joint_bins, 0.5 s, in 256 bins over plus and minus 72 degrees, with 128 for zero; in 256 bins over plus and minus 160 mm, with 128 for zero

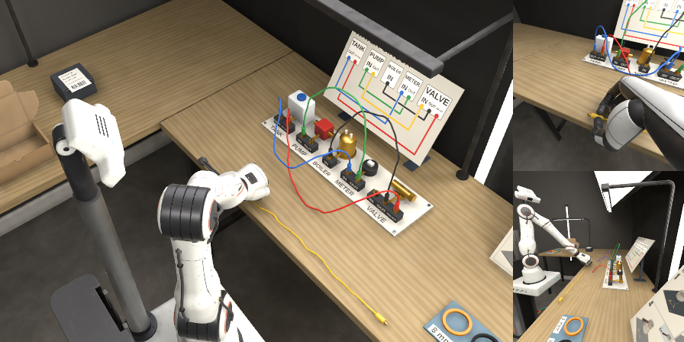R joints -45 -2 142 -122 6 165, 398 379 -2, -8 45 -89, 99 11 -3, 0, tips 24 53 154, 26 79 156, 9 62 93, -14 58 83, -30 58 75. Torso joints 429. Base. Camera -172 -608 1373, 36 55 -75, 81 -58 -3

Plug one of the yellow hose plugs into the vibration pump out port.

129 122 129 132 127 122 0 129 134 124 129 122 124 128 130 125 127 129 127 127 129 126 128 128 128 128
